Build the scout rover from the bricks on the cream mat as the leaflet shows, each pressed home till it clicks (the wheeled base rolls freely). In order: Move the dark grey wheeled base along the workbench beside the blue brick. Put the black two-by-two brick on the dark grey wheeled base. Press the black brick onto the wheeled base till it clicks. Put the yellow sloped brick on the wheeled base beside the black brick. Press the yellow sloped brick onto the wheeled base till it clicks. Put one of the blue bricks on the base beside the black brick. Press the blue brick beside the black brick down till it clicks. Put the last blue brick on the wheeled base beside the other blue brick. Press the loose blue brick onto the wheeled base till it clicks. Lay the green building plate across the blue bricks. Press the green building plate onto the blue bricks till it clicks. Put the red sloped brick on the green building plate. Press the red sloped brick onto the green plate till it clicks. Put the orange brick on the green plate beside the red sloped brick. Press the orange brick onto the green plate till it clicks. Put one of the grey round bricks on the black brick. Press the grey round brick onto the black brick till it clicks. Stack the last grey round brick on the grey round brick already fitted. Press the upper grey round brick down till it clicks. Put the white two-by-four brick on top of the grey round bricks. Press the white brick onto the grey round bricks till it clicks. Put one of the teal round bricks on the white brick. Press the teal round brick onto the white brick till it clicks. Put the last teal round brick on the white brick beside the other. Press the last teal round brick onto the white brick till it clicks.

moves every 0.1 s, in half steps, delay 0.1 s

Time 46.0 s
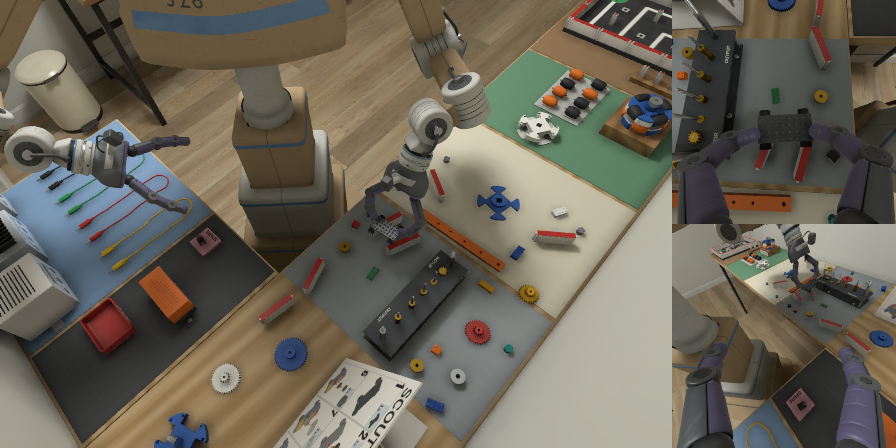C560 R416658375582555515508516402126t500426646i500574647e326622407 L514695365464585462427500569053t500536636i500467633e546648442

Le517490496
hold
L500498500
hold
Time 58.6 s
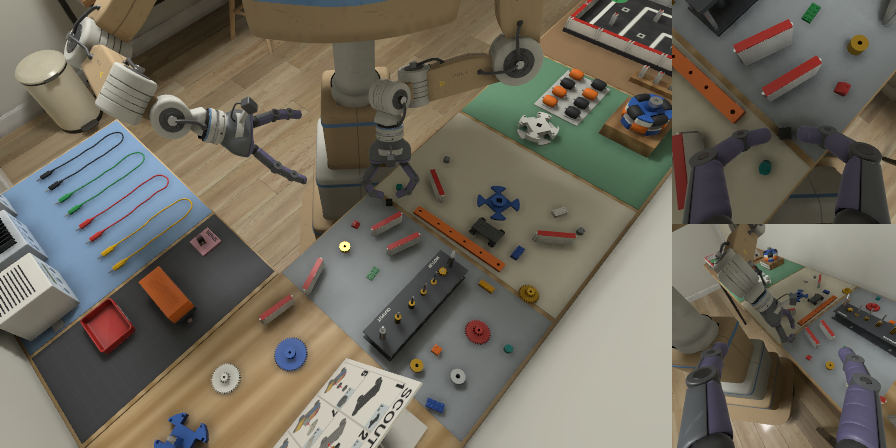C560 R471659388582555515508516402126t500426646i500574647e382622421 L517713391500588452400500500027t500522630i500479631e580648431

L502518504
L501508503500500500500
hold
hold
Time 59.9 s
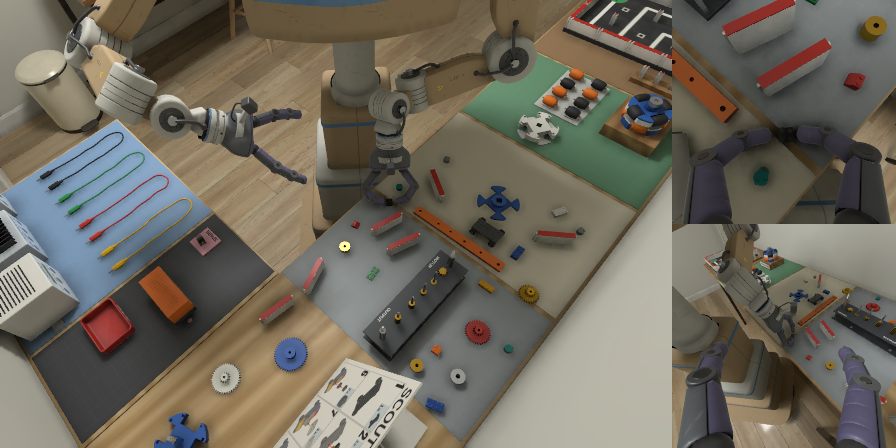C560 R471659388582555515508516402126t500426646i500574647e382622421 L517718391500588452400500500027t500522630i500479631e579650434

L503504502
L502498501
hold
L501498503
hold
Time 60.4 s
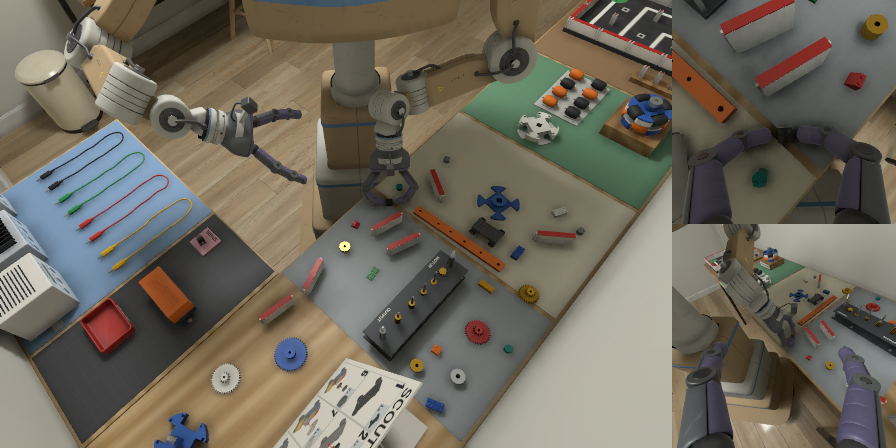C560 R471659388582555515508516402126t500426646i500574647e382622421 L517718391500588452400500500027t500522630i500479631e579650434

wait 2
Lt500499500i500501500
L502500504t500495500i500505500
hold
Li500505500
Lt500497500i500505500
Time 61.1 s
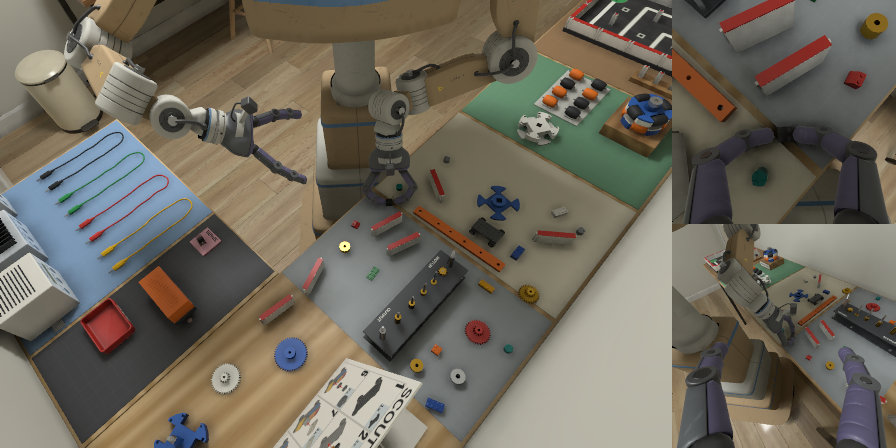C560 R471659388582555515508516402126t500426646i500574647e382622421 L517718391500588452400500500017t500517630i500483630e579650434

Li500505500
Lt500497500i500505500
Lt500502500i500501500
Lt500499499i500504498
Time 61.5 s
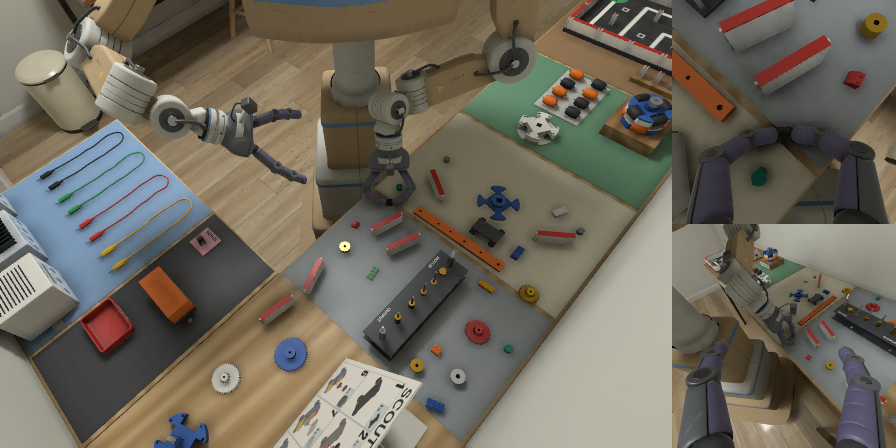C560 R471659388582555515508516402126t500426646i500574647e382622421 L517718391500588452400500500014t500516630i500486631e579650434

Lt500496497i500508495
Lt500493497i500511494
Lt500496498i500506497
Lt500497499i500503499
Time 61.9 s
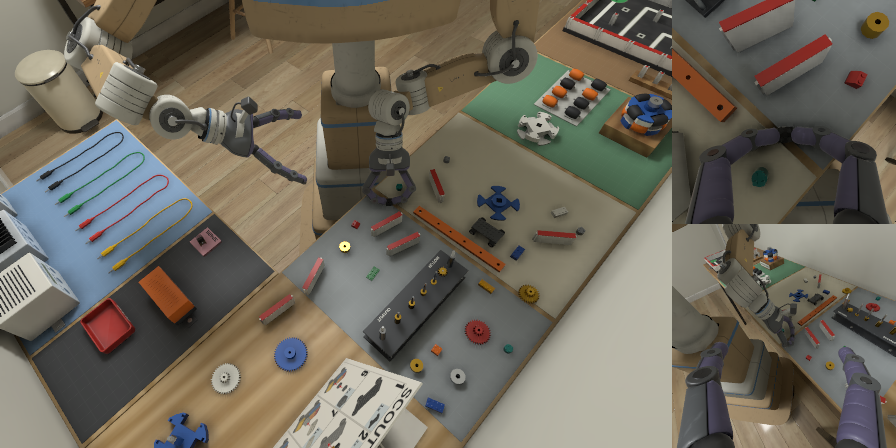C560 R471659388582555515508516402126t500426646i500574647e382622421 L517718391500588452400500500011t500516629i500488629e579650434

L502496501
L503482502i500504499
L507462500499504502500t500497499
L524440492500518500500
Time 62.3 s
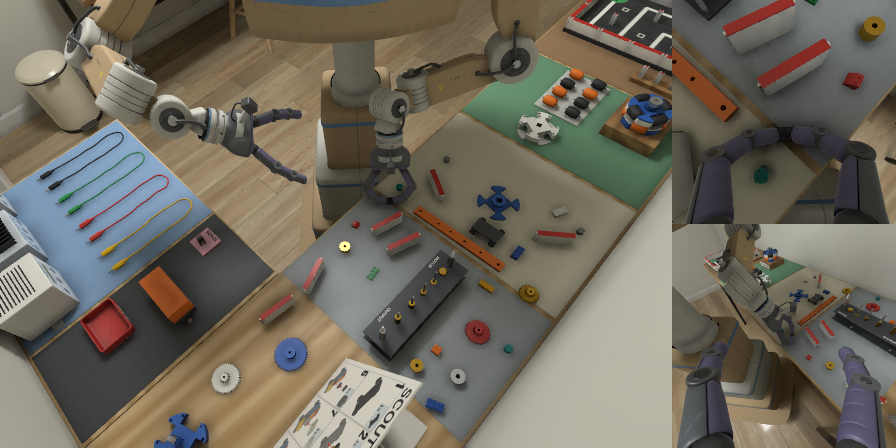C560 R471659388582555515508516402126t500426646i500574647e382622421 L518715391499588452400500502012t500516629i500487630e581649432

L543430484500528500500t500496499i500506497
L555444476500530500500t500495498i500507496
L562468473499528502500i500509496e557510593
L568482472497526501500t500494497i500510495e533514608
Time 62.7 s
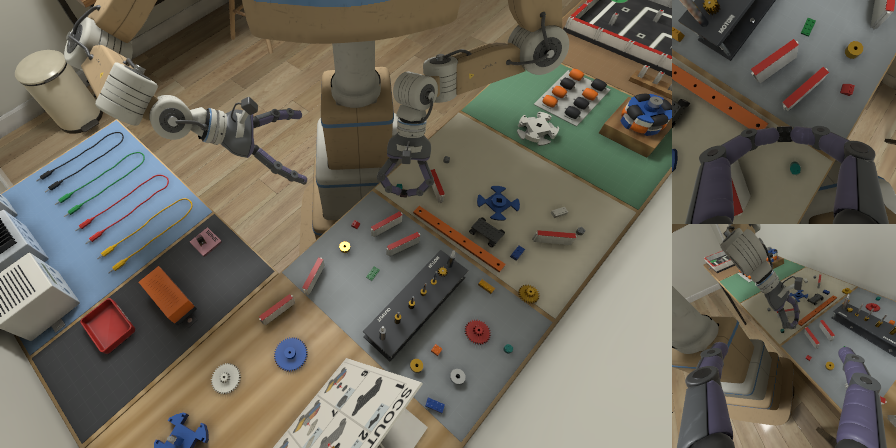C560 R471659388582555515508516402126t500426646i500574647e382622421 L528704386489588454403499523011t500515629i500487630e595648442

L570488471498526499500i500511494e505514598
L575494467498526499500i500508496e482514574
L580498467498526499500t500495498e474510538
L588502465500530500500t500494497i500510495e495502492
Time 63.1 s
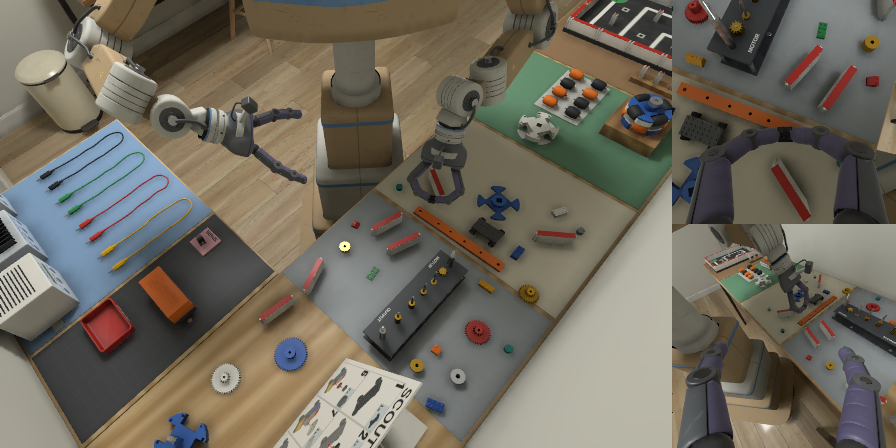C560 R471659388582555515508516402126t500426646i500574647e382622421 L546703378479588457410500544011t500515630i500488630e593651459

L601504460501536498500t500493496i500511494e533486452
L604516459503540499500
L590532462502536501500
L564538474500528500500t500494497i500510495
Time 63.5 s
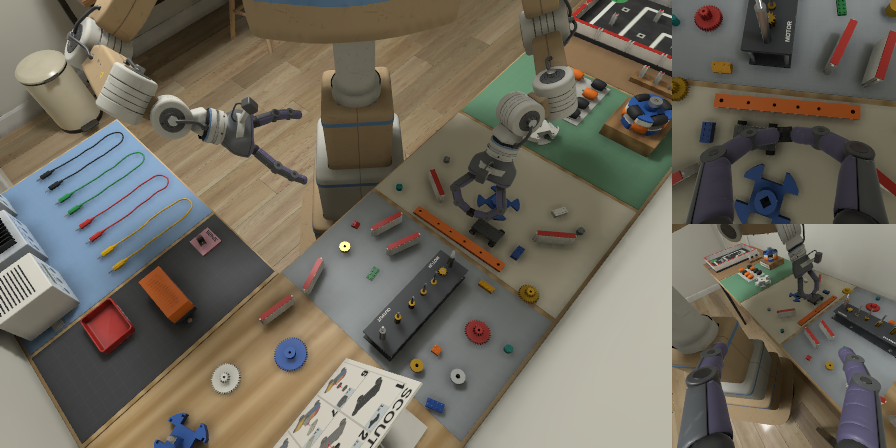C560 R471659388582555515508516402126t500426646i500574647e382622421 L564707371469588464424499565011t500515629i500488630e603647449

L531536489498518499500t500493497
L508526498t500494497
Lt500495498i500508496
L499500502t500497499i500505498
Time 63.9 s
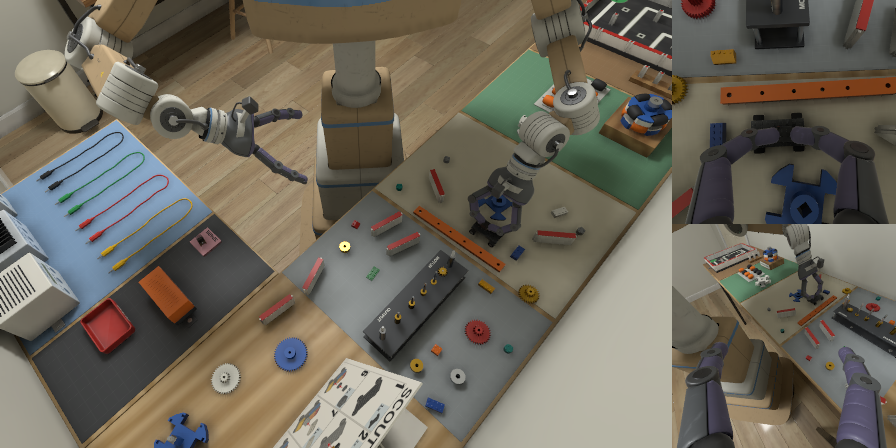C560 R471659389582555515508516402126t500426646i500574647e382622421 L568713369466588466429500571011t500515630i500488630e604645446

L500498500500500500500
hold
L501496503
L501498503
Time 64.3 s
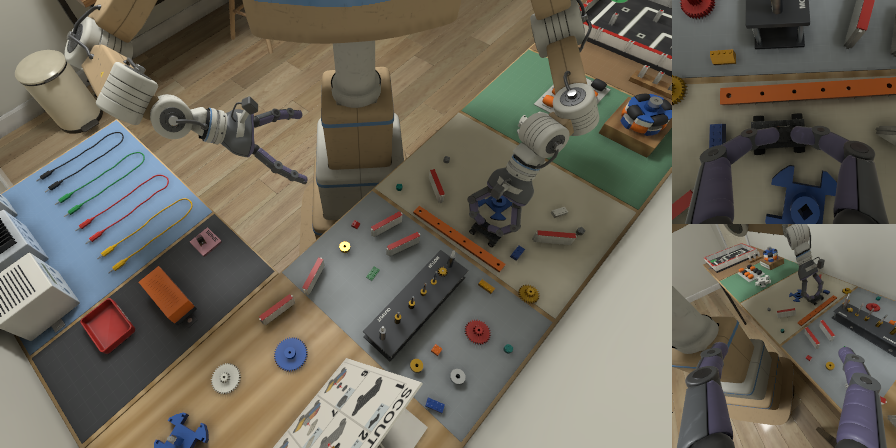C560 R471659388582555515508516402126t500426646i500574647e382622421 L568713369466588466429500571011t500515630i500487631e604645446

L502500501501498498500
L502500501
L501502503
L501502503
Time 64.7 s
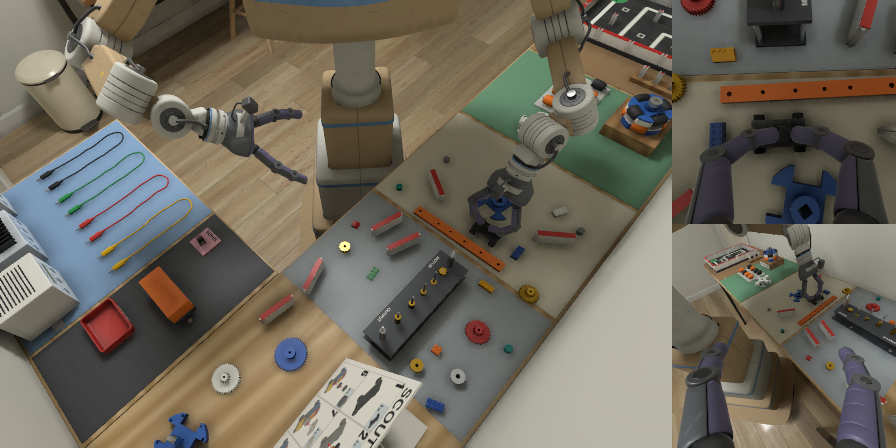C560 R471659388582555515508516402126t500426646i500574647e382622421 L568714369467588466429500570011t500515630i500487631e604646446

L501502503
L499502502
Li500506497
L497500501t500496498i500507497
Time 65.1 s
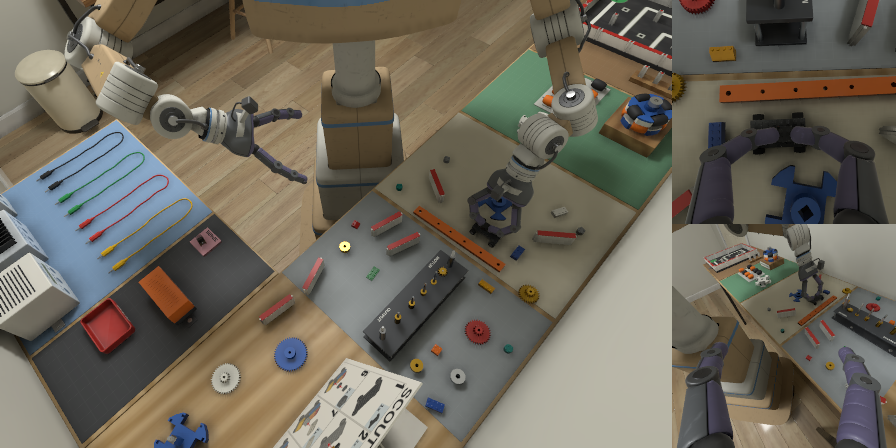C560 R471659389582555515508516402126t500426646i500574647e382622421 L568714369467588466429500570011t500515629i500487630e604646446

L496500500t500495498i500508496
Lt500494497i500510495
Lt500495498i500508496
Lt500494497i500509495
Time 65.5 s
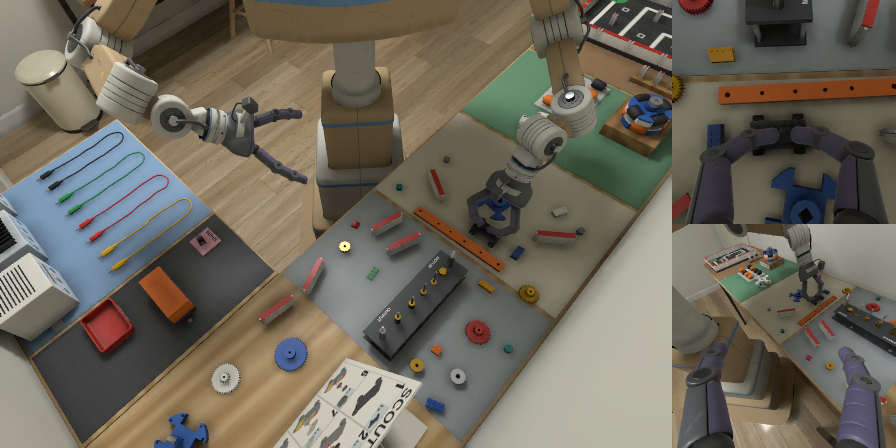C560 R471659388582555515508516402126t500426646i500574647e382622421 L568714369467588466429500570011t500515629i500487630e603646446

Li500510495
Lt500493496i500512494
Lt500494497i500510495
Lt500495498i500508497
Lt500498499i500503499
